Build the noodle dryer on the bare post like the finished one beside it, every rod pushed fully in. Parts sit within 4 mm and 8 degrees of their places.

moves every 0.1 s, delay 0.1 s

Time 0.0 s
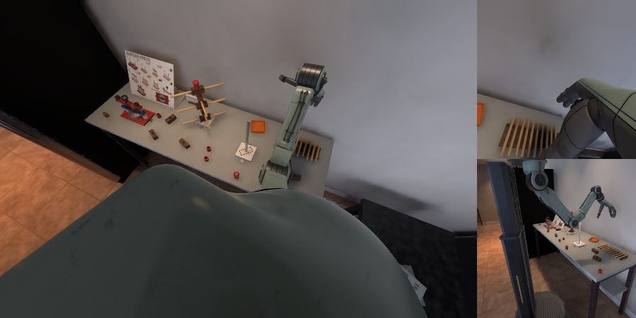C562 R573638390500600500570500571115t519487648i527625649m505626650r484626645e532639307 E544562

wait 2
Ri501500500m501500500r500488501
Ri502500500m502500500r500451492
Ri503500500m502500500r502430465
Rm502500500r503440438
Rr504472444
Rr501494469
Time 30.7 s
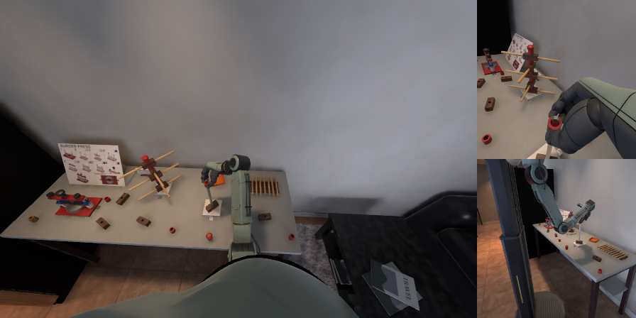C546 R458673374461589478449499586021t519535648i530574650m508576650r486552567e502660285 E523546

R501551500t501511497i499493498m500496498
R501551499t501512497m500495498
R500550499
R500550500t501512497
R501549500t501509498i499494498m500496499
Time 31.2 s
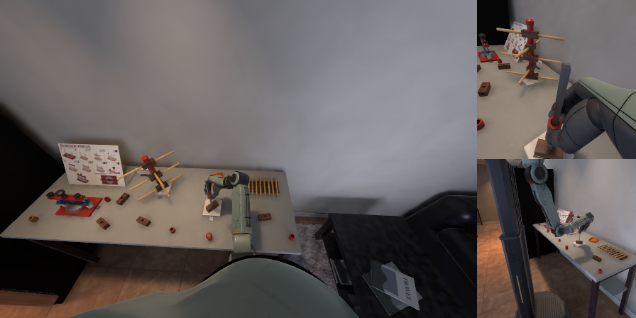C546 R458704374460589477448499586021t519535648i531574650m508576650r486552567e502663278 E523546

R501541500t500503499i500498499m500499499
R500531500t500499500i500501500m500501500
R500522500
R500513499t500499500i500501500m500501500
R500506499i500501500m500501500
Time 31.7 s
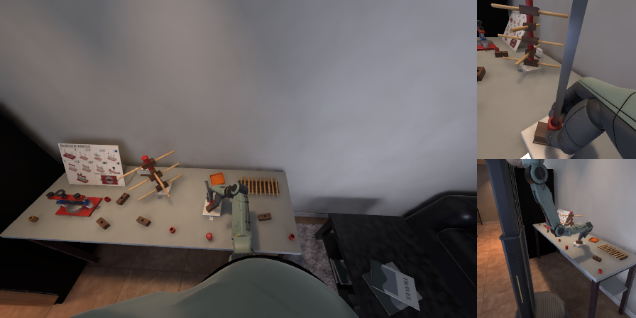C546 R458722374460589477449499586024t519533648i531575650m508577650r486552567e502663278 E523546

R500502500500501500500t500497500i500503500m500503500
Rt500494500i499509500m500507500r500499504
Rt500493500i500509500m500510500r500498506
Rt500496500m500507500r500499506
R501499500m500502500r500499507
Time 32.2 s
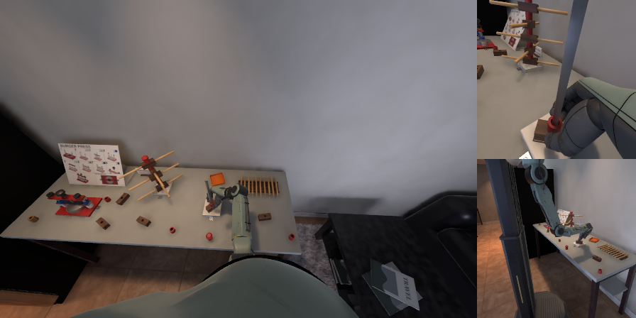C546 R458723374460589478449499586036t519528648i530583650m508584650r486550570e502663278 E523546

R508493504m500499500r500499506
R516486507r500499505
R522481505501504498500r500499503
R525480498501508495500
R523481486501511493500
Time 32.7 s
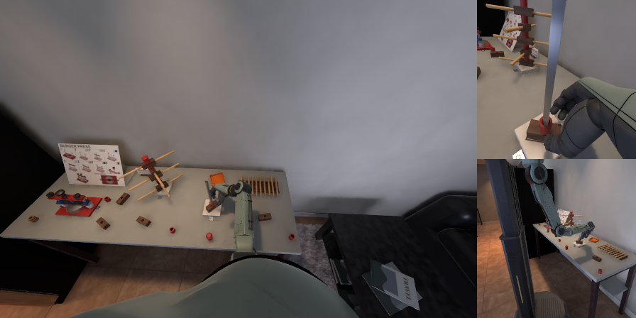C546 R465718376461590480452499587040t519527648i531586650m508586650r486549579e504663277 E523546

R518482478501512492500
R510484469501512490500
R502485462501510488500
R493485457501506488500
R482484455502502487500
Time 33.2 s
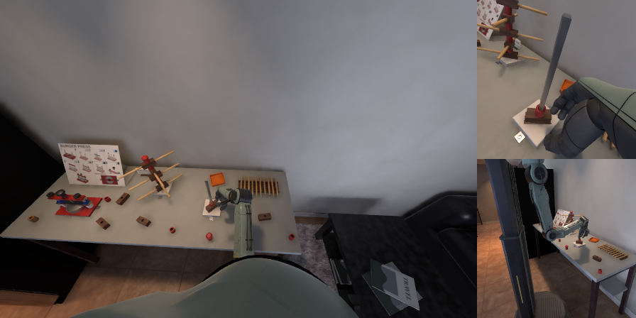C546 R473708363473596489472503596040t519527648i531586650m508586650r486548579e503668257 E523546

R474482456503498487500
R469480459503495489500
R468480463504494491500
R470481466504493493500
R475483472503493495500
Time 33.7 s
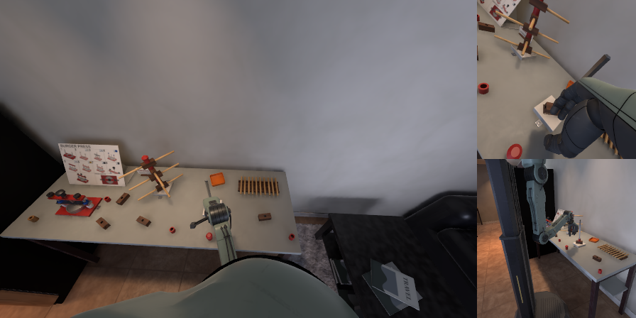C546 R459697339496600497469502595040t519527648i531586650m508586650r486548579e505669237 E523546

R484486480502495497500
R492491488
R497496495
hold
hold
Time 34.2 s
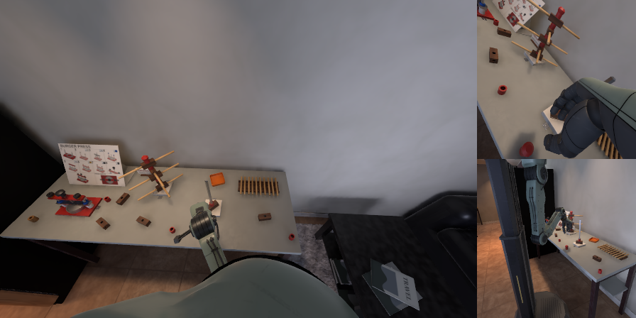C546 R453692331500600500463500593040t519527648i531586650m508586650r486548579e506669236 E523546

hold
B500500497
B500500491
B500500484
B500500478
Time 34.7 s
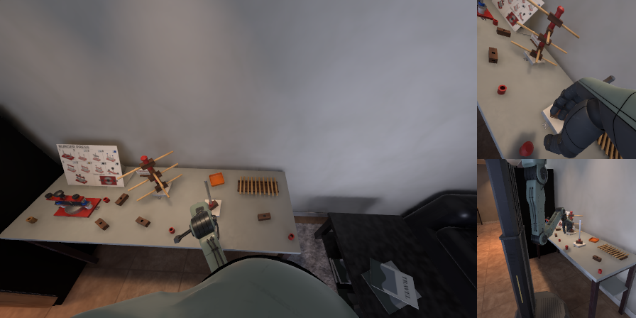C546 R453692331500600500463501593040t519527648i531586650m508586650r486548579e507669236 E523546

R501500500 B500500472
B500500465
B500500460
B500500455
B500500450
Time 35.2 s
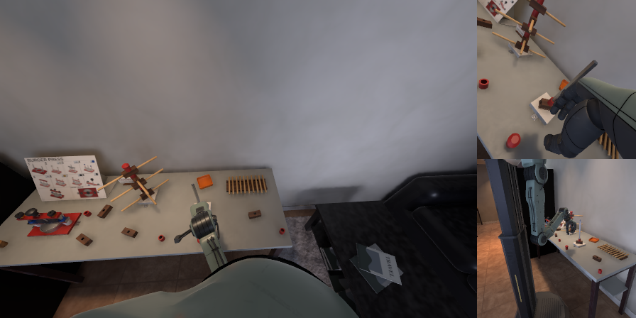C546 R453692331500600499463501593040t519527648i531586650m508586650r486548579e506669236 E523546

B500500445
B500500442
B500500439
R501500500 B500500436
B500500434
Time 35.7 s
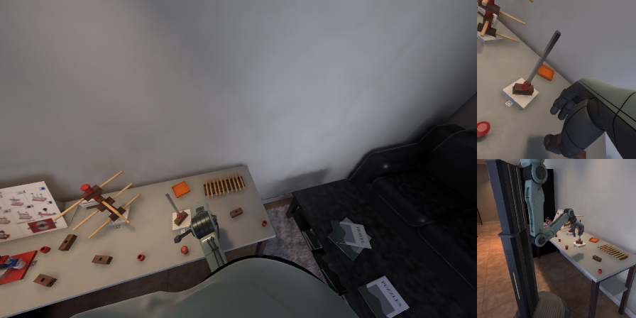C546 R453692331500600499463501593040t519527648i531586650m508586650r486548579e507669236 E523546

B500500433
B500500433
B500500432
B500500433
B500500434
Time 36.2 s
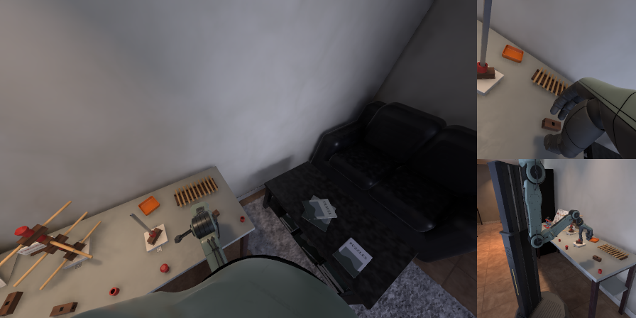C546 R454692331500600499463501593040t519527648i531586650m508586650r486548579e506669236 E523546

B500500436
B500500439
B500500442
B500500445
B500500449
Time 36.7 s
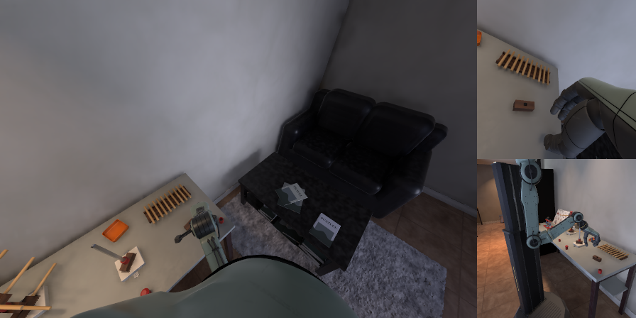C546 R454692331500600499463501593040t519527648i531586650m508586650r486548579e507669236 E523546

B500500455
R499500500 B500500460
B500500466
B500500471
B500500478
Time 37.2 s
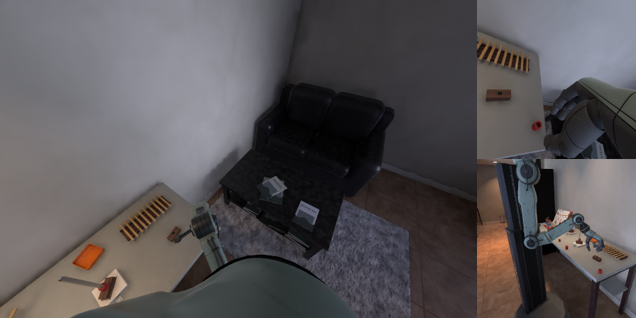C546 R453692331500600499463501593040t519527648i531586650m508586650r486548579e506669236 E523546

B500500484
R499500500 B500500491
hold
B496500500
B491500501
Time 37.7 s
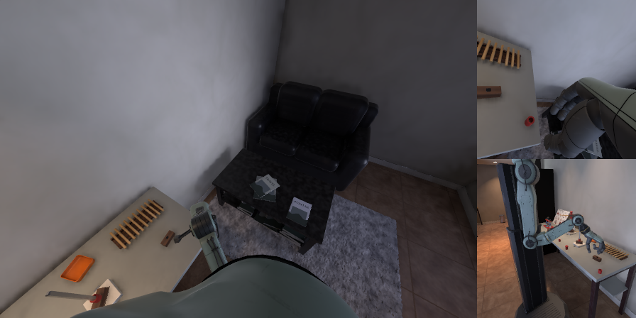C546 R453692331500600499463501593040t519527648i531586650m508586650r486548579e506669236 E523546

B485500501
B479500500
B473500500
B468500500
R500499499 B463500500
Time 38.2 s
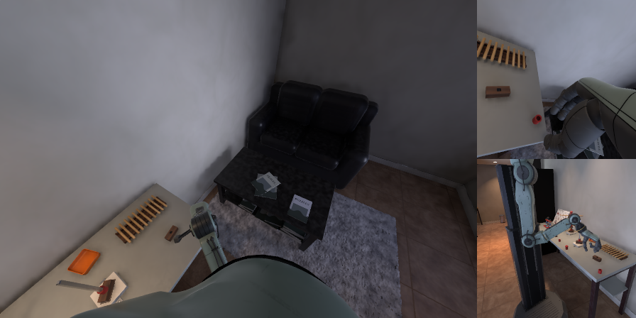C546 R453692331500600499463501593040t519527648i531586650m508586650r486548579e506669236 E523546

B458500500
B454500501
B451500501
B447500500
B444500500
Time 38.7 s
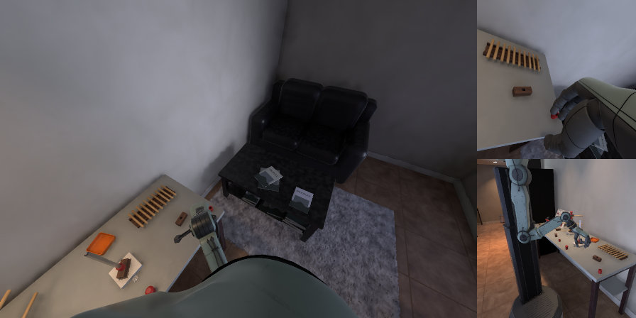C546 R453692331500600499463501593040t519527648i531586650m508586650r486548579e506669236 E523546

B441500500
B439500501
B437500501
B436500500
B435500500
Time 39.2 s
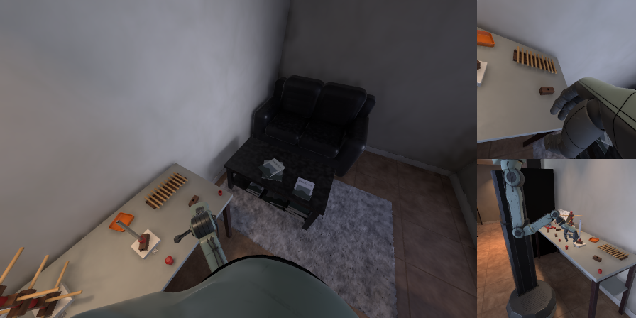C546 R453692331500600499463501593040t519527648i531586650m508586650r486548579e506669236 E523546

B435500500
B436500501
B437500501
B438500500
B441500500
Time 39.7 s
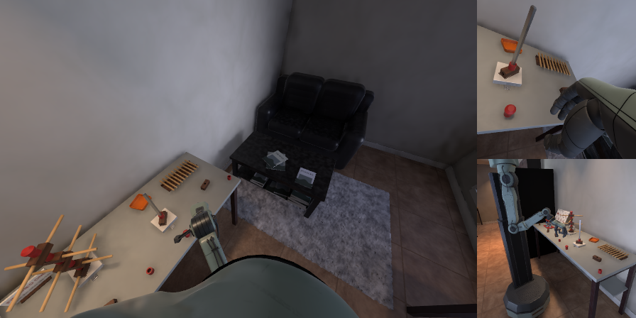C546 R453692331500600500463501593040t519527648i531586650m508586650r486548579e505669233 E523546

B443500500
B446500500
B449500500
B453500501
B458500501
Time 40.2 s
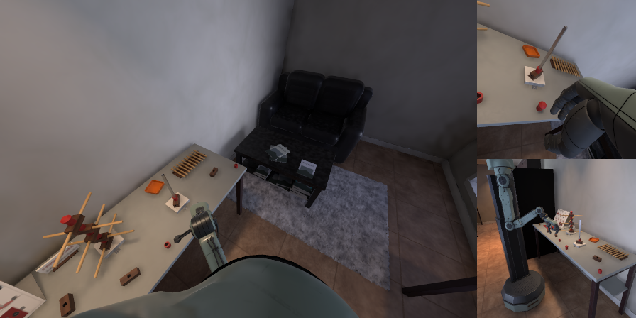C546 R453692331500600500463500593040t519527648i531586650m508586650r486548579e507669237 E523546

B462500500
B467500500
B472500500
B478500500
B483500500
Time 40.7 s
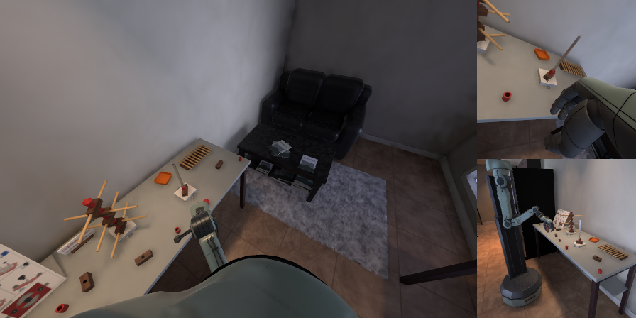C546 R453692332500600500463500593040t519527648i531586650m508586650r486548579e506669236 E523546

B489500500
hold
B499500503
B500500511
B500500521
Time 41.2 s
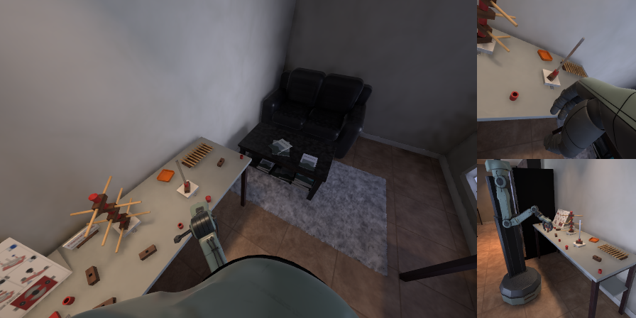C546 R453692331500600500463500593040t519527648i531586650m508586650r486548579e506669236 E523546

R499500499 B500500531
B500500539
B500500547
R500500500 B500500553
R499500500 B500500558
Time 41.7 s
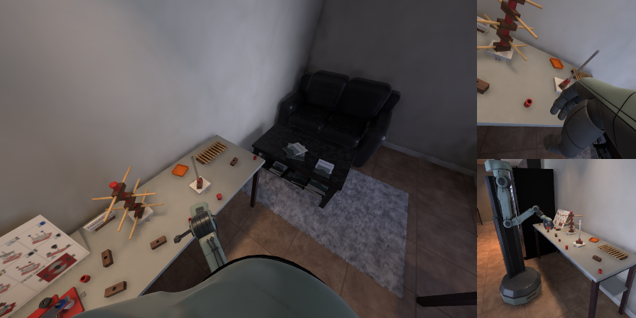C546 R453692331500600499463501593040t519527648i531586650m508586650r486548579e506669236 E523546

B500500561
B500500562
B500500563
B500500562
B500500559
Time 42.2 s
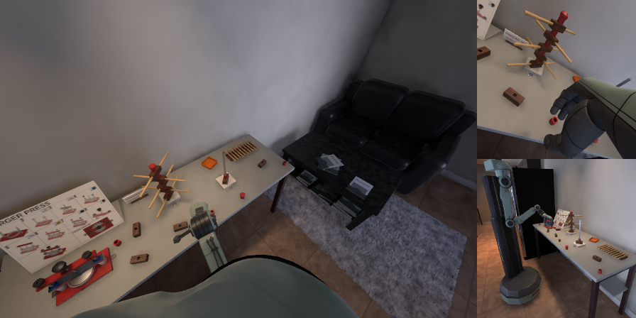C546 R453692331500600499463501593040t519527648i531586650m508586650r486548579e506669236 E523546

B500500554
B500500549
B500500542
R501500500 B500500533
B500500524
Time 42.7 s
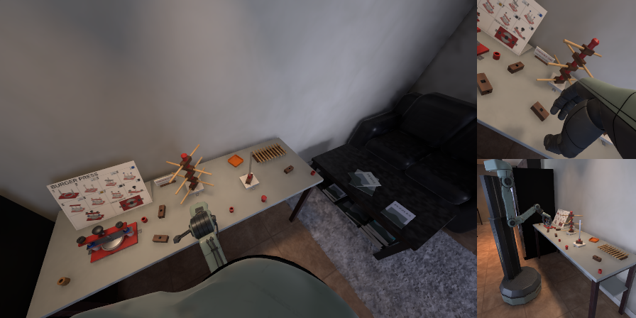C546 R453692331500600499463501593040t519527648i531586650m508586650r486548579e506669236 E523546

B500500515
R501500500
hold
hold
hold
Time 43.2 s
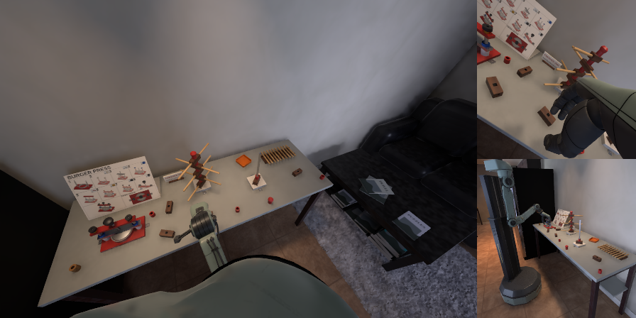C546 R453692331500600499463501593040t519527648i531586650m508586650r486548579e506669236 E523546

hold
R503503507498503503500t501498500i500502499m500502500
R507509517497507507500t501497500i500503499m500503500
R511521529497510510500i500503500
R514533537498512512500
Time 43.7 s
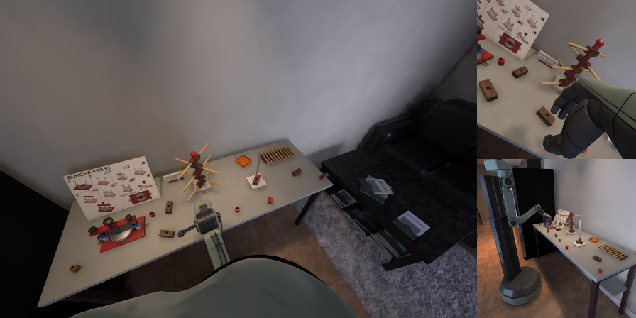C546 R455695336493600497470501595044t520525648i531588650m508588650r486548579e505669238 E523546

R515540540498513511500
R515544539499512510500
R513545534500511508500
R510542527500510507500
R504532516501507504500
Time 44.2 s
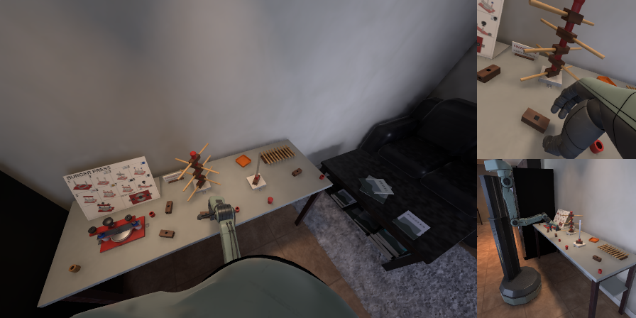C546 R462717356473596496491502600046t520524648i531589650m508589650r486548579e503669244 E523546

R498523507
R497512501
hold
hold
R495507504
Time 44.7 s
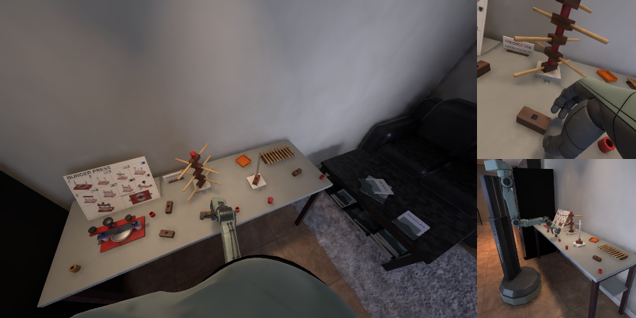C546 R462726359471596498495500600046t520524648i531589650m508589650r486548579e502669246 E523546

R490515507
R488519507
R488519504t500502500i500497500m500498500
R490517501t500505500i500494500m500495500
R493512500i500494500
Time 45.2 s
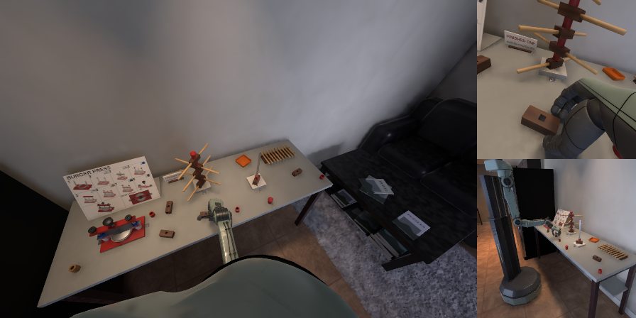C546 R456734362471596498495501600044t520525648i531587650m508588650r486548579e501669250 E523546

R497506500t500504500i500494500m500495500
R499502500t500504500i500494500m500495500
Ri500494500m500495500
Rt500503500i500494500m500495500
Rt500499500i500499500m500495500
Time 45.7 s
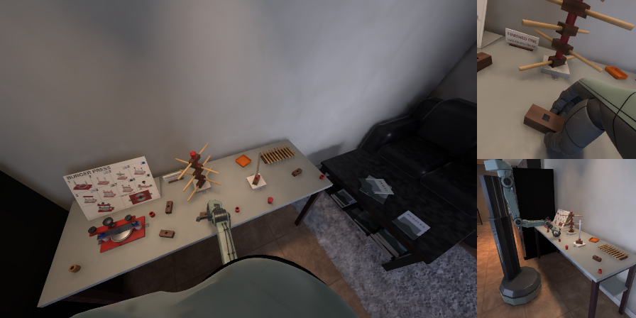C546 R455737362471596498495500600030t520530649i531579650m508580650r486548579e500669251 E523546

Rt500501500i500498499m500499500
Rt500509498i499495498m500498498r500500499
Rt501519495i499491497m500495497r500500496
R501498500t502523494i498489497m499491497
R504489501m499491497r500500496
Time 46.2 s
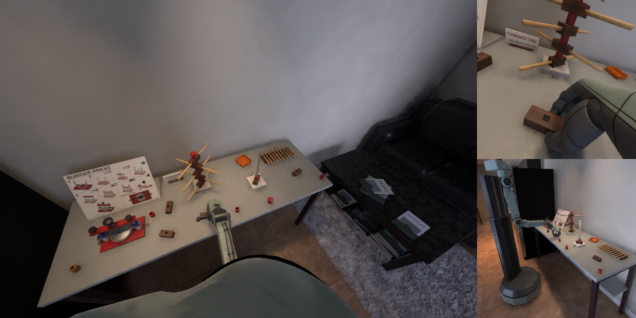C546 R455737362471596498495500600027t519531648i531577650m508578649r486548577e500669251 E523546

R509477505500501500500i498489497r500500497
R519466513501503500500i499488497r500500497
R528460521502505500500r500501497
R533458525502506500500r500501497
R535458527502507499500
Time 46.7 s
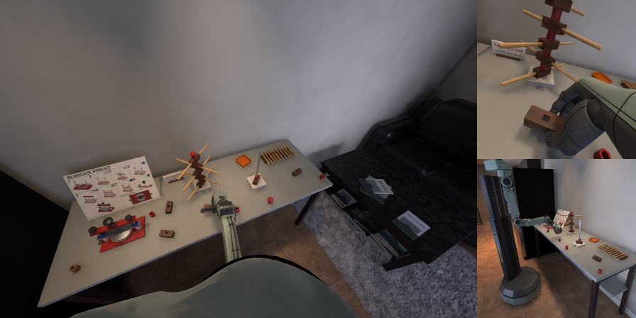C546 R465721369471596502501498600027t519532648i531577650m508578649r486549572e501669252 E523546

R536459528502507499500r500501497
R536459529503507499500
R536460530503507499500
R535460530503507499500r500502498
R535460530503507499500
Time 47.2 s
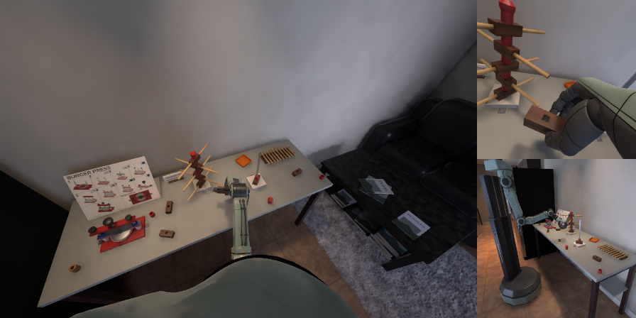C546 R487696386473596512515492599026t519532648i531577650m508578649r486551568e503666266 E523546

R536461530503507499500
R536461530503506499500
R536462529503506499500
R537461528503506499500
R538461527502506499500
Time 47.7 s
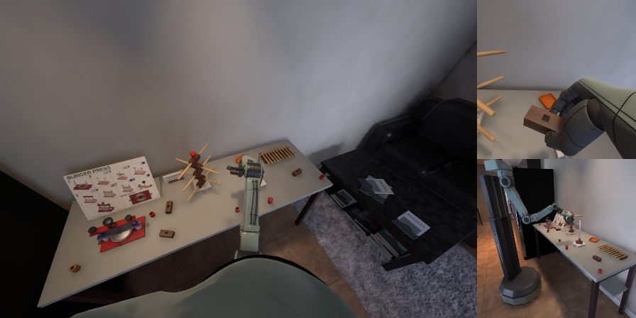C546 R505677401476595519526487596026t519532648i531577650m508578649r486552567e506662280 E523546

R539462527501506499500
R539463527500506500500
R541466527498505501500
R542471527496505501500
R536482524493504502500
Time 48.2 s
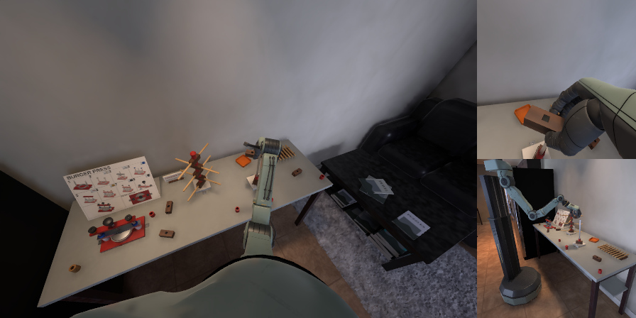C546 R527657416477595520536489593026t519532648i531577650m508578649r486552567e516651300 E523546

R527493518492502503500
R516503511494501503500
R508508505
R502507501500501500500
hold
